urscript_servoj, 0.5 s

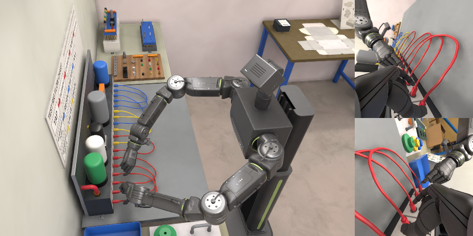R joints 87 20 -109 70 103 -23 -58, 657 -1 93, 55 -1 -83, -1 100 -1, 30, tips 12 10 104, 13 69 105, 5 36 62, -8 34 55, -18 32 50. L joints 78 37 -91 67 116 -43 -92, 658 149 93, 49 -3 -87, 9 100 2, 31, tips 13 -10 105, 13 -69 105, 5 -37 62, -8 -33 55, -18 -33 50. Torso joints 710. Base. Camera 577 886 1279, -13 -71 -69, -99 15 4
servoj([1.5268, 0.3451, -1.9082, 1.2203, 1.7898, -0.3978, -1.0204]) # right
rq_move(159) # right
set_thumb([0.012, 0.010, 0.104]) # right
set_index([0.013, 0.069, 0.105]) # right
set_middle([0.005, 0.036, 0.062]) # right
set_ring([-0.008, 0.034, 0.055]) # right
set_little([-0.018, 0.032, 0.050]) # right
servoj([1.3617, 0.6446, -1.5819, 1.1720, 2.0309, -0.7489, -1.5999]) # left
rq_move(157) # left
set_thumb([0.013, -0.010, 0.105]) # left
set_index([0.013, -0.069, 0.105]) # left
set_middle([0.005, -0.037, 0.062]) # left
set_ring([-0.008, -0.033, 0.055]) # left
set_little([-0.018, -0.033, 0.050]) # left
set_torso([0.710])
set_base([0.000, 0.000, 0.0000])

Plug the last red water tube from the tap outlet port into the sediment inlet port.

servoj([1.8455, 0.4876, -2.1098, 1.7658, 1.2510, -0.3573, -0.2148]) # right
rq_move(158) # right
set_thumb([0.013, 0.010, 0.104]) # right
set_middle([0.006, 0.036, 0.063]) # right
set_little([-0.017, 0.033, 0.050]) # right
servoj([1.5625, 0.9300, -1.7177, 1.7386, 1.8491, -0.6734, -1.2006]) # left
rq_move(158) # left
set_thumb([0.013, -0.009, 0.104]) # left
set_index([0.013, -0.070, 0.105]) # left
set_middle([0.005, -0.037, 0.061]) # left
set_ring([-0.008, -0.033, 0.056]) # left
set_little([-0.018, -0.033, 0.049]) # left
set_base([0.000, 0.000, -0.0002])
